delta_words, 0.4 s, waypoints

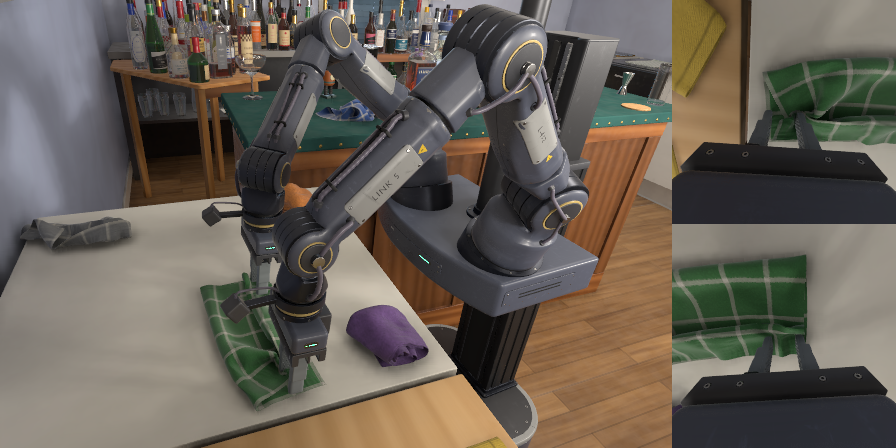R -123 503 661, -8 100 -4, -41 0 91, 32. L -44 503 446, -8 100 -3, -39 0 92, 33. Base. Camera 1301, 2 49 87, 100 -4 0

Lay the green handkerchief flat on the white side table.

R left 2 away 4 tipaway 0 open 6 L right 2 near 4 open 7
